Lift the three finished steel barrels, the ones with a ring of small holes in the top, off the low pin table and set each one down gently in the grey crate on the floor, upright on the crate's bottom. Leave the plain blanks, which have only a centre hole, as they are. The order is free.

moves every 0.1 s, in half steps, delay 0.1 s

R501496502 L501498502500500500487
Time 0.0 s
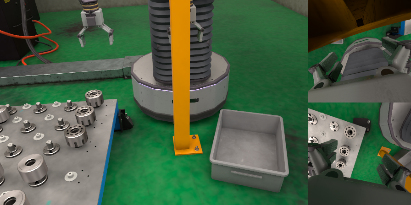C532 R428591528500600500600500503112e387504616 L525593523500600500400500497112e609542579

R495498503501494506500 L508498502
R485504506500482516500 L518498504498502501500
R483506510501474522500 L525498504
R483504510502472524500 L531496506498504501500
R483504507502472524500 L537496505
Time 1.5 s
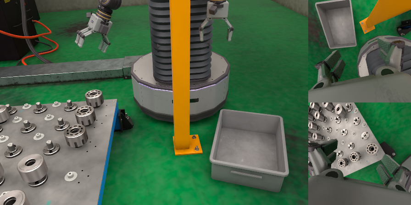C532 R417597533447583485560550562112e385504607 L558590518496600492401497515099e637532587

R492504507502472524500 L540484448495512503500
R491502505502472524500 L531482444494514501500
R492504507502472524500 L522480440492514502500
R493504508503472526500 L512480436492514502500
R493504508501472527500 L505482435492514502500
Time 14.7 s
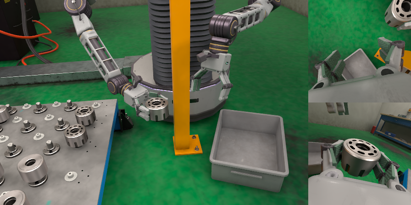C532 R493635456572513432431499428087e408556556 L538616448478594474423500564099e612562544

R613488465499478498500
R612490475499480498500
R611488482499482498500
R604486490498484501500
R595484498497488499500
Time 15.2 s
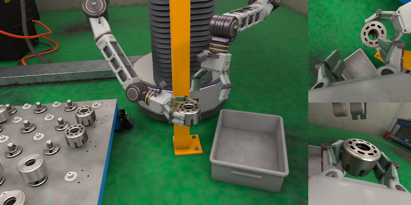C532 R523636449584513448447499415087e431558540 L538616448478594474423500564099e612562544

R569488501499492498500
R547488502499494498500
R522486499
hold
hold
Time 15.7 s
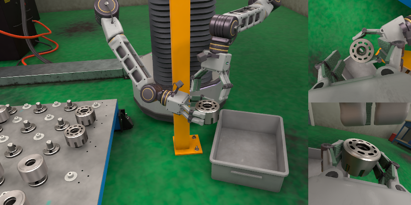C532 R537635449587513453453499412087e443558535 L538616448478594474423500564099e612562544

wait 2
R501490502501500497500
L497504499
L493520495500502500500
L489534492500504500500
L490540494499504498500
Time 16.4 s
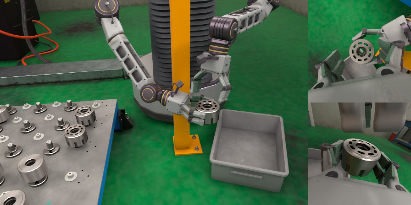C532 R537635449587513453452500412087e444558535 L537618448477594474423499564099e611562544

L493538495
R499488503 L495530496
L496522497
L497516499
L498510501
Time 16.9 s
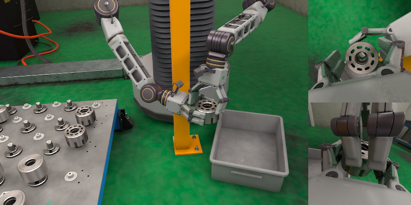C532 R537635449587513453452500412087e443558535 L535628446478594474425500566099e606563543

hold
hold
hold
hold
L501496502500500500460
L501496502500500500460
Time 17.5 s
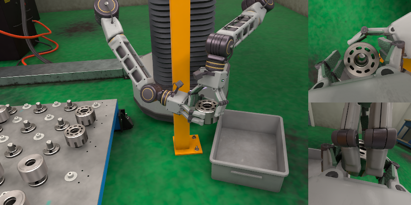C532 R537635449587513453452500412087e443558535 L535630446478594474425500566099e605563543

L501496502500500500460
L500496500500500500460
L500494500500500500490
L501492502498500501490
L501490502498500501490
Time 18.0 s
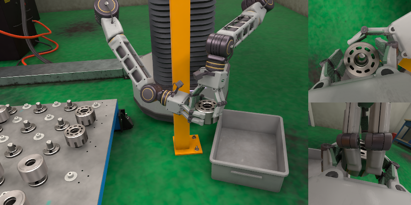C532 R537635449587513453452500412087e443558535 L535630446478594474425500566088e605563543

L498490501
hold
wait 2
R499490503
L501492502
hold
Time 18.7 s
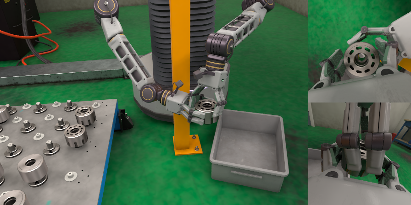C532 R537635449587513453452500412087e443558535 L535630446477594474425500566088e605563543

hold
R501496502500500500524
hold
hold
L497468499500500500500
hold
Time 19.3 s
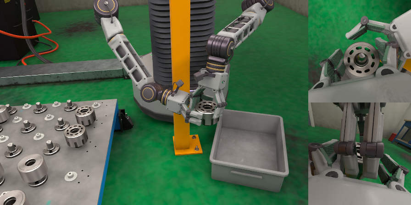C532 R537634448587513453452500412112e443558535 L535631446477594474425500566088e605564544

R489500509
R475504516
R453506526
R437506535499502498500 L501484502
R417508537499510498500 L513484502
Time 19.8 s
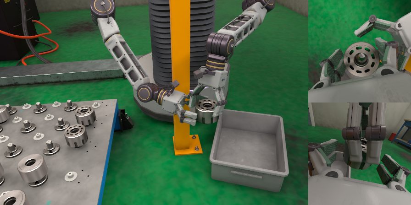C532 R531636451587513453452500412112e438558537 L535630446477594474425500566088e605564544

R404506533500520500500 L527486503501498497500
R394500527500528500500 L546490509501496497500
R393496521497532499500 L557494516502496499500
R395496521497536499500 L574504530502494499500
R402496522500538500500 L581508542500492500500
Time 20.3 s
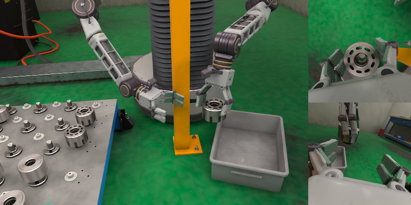C532 R505637459576513436435500424112e416559551 L544630447478594474423500564088e611564547

R409496525500538500500 L580514554500490500500
R413496528499538498500 L579516559502488499500
R419496531497538499500 L573522565502486499500
R423496531497538499500 L567522568502486499500
R424500535499540498500 L562526575502486499500
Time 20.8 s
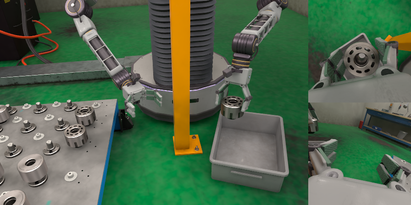C532 R480637466549513414413500451112e403562572 L565637461481594471417500555088e629568562

R427500538499538498500 L560526574502486499500
R427500541498538501500 L556528576502488499500
R428500540498540501500 L552530577501488497500
R429502542497540499500 L546532579502486499500
R431502545497538499500 L542534580502488499500
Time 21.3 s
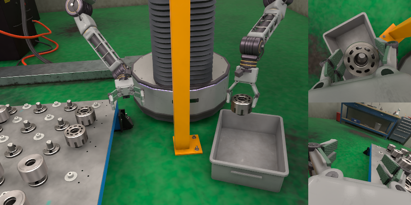C532 R459638476515513402401499485112e400563588 L580648482485594469410500544088e642567581

R429504549499540498500 L536540581502488499500e525490550
R427506550499540498500 L529542578502490499500e518492545
R424510553498540501500 L524542569502492499500e510498538
R424514556498538501500 L516540553502494499500e501502527
R419520561499540498500 L509532536502496499500e494506515
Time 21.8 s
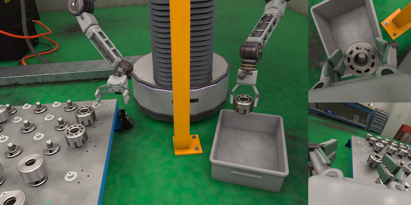C532 R439640489480513403402499520112e399564598 L589663502488594467406500535088e648566596

R416524563497538499500 L503520521502498499500e492506507
R423532554498532501500 L500504509e495504498
R435536543498526501500 L500492504e500500496
R451534527500520500500 Le503498496
R470530512500514500500
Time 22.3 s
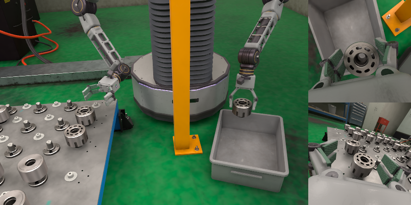C532 R418648504452512413412499548112e401565604 L590670507489594468405500533088e646567599

R485516502
hold
R500498500
hold
hold
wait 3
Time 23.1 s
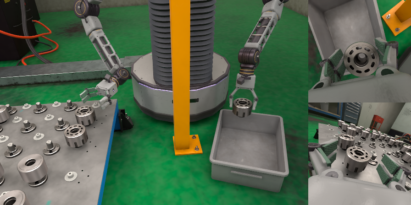C532 R414652505447512416416499554112e404568604 L591670507489594468406500533088e647567599

hold
R491510491 L500506500
R482524480 L500528500
R481532474 L500552504
R483532473 L499566503
R484526479 L499576503
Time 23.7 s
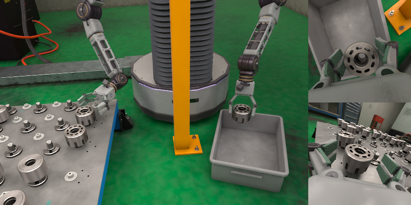C532 R410658500447512416416499554112e407571601 L591681507489594467406500533088e642570598

R488520482 L501574502
R490516487 L500562504
R492510490 L501544502
R495506496 L498526501
L501514502
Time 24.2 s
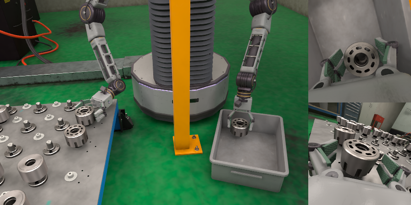C532 R407663496447512416416499554112e412574597 L590701507489594467406500533088e630578592

R500496500 L500504500
L501502502
L501502502
L501500502
L501494502
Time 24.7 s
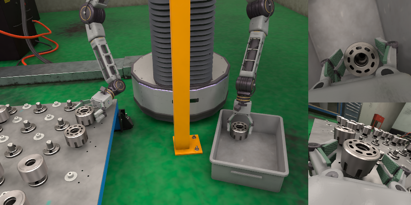C532 R407663496447512416416499554112e412574596 L591706507489594468405500533088e626579590

hold
hold
hold
L501488502
hold
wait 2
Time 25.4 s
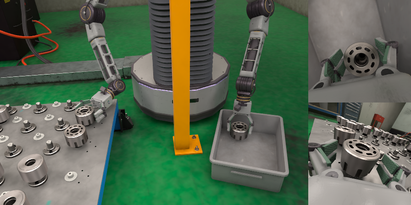C532 R407663496447512416416499554112e412574596 L591706507489594468405500533088e626579590

R500498500500500500460 L499496498500500500514
R500498500500500500460 L499496498500500500511
R500498500500500500460
R501496502500500500460
R501496502500500500490
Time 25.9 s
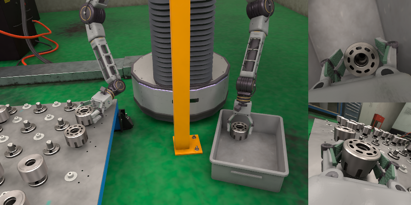C532 R407663496447513416416499554087e412574596 L591706507488594468405499533088e626579589

R501496502500500500490
R501496502500500500490
L502500503500500500500
hold
hold
R500492500 L500498500
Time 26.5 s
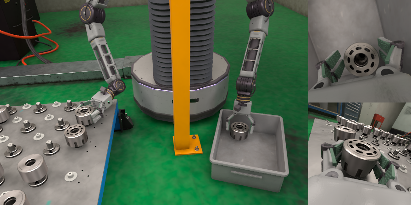C532 R407663496447513416416500554087e412574596 L590706507489594468406500533099e626579589

R500484500 L500486500
R501474502 L500466500
R500460500 L500440500
R499450498 L499418498
R502440495497498502500 L496406489
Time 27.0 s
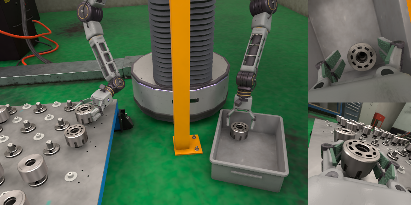C532 R407660496447514416416499554087e409572598 L590697507489594468405500533099e631578593

R506420490497496502500 L493400479500504500500
R518412474497490502500 L490400469500508500500
R534418458497484502500 L486404462501508502500
R551430444496478500500 L484408454501508502500
R566440434496474500500 L480408447500510500500
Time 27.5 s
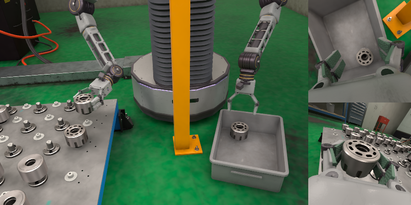C532 R413642490455514412411499546087e399564600 L588671499487594468407500537099e642570594

R579456431497470502500 L475412443500512500500
R585466435497466502500 L470416441501512502500
R586474441498466501500 L467420441501512502500
R585476444497466499500 L463424441500512500500
R586482450497464499500 L458426436498512501500
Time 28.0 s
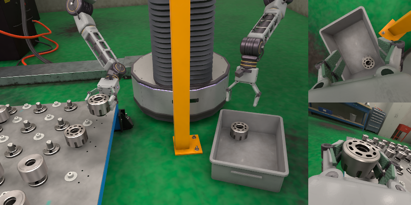C532 R434635472483513402402500517087e399563593 L580648483484594470412500547099e643567583

R588484453498464501500 L452428435498512501500e473494435
R587486459500464500500 L449434437500512500500
R586484461499464498500 L444438437500512500500
R585486464497464499500 L437442439500512500500
R586488466497464499500 L433446441500510500500
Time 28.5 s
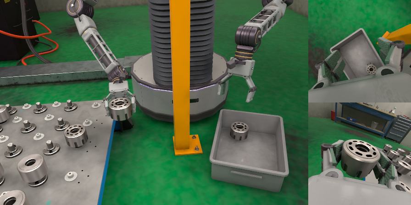C532 R458634460517513402401500483087e402564583 L566631466481594472418500557099e635566567

R590488468497464499500 L427450442498510501500
R589488471499466498500 L423456447498510501500
R591488475500464500500 L422462454498508501500
R592488476498464501500 L422468459498506501500
R598488478497466499500 L436478471500504500500
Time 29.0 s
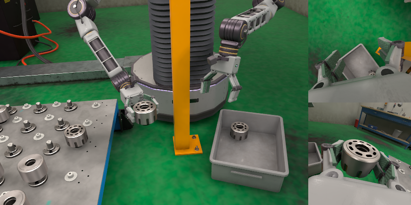C532 R481635453549513414413500450087e408563568 L545620451478594474423500564099e619564550

R601488480499466498500 L454484482
R603488484499466498500 L477490492
R607486486499466498500 L492492498498502501500
R612486491499466498500
R609486494499470498500 L501496502498500501500
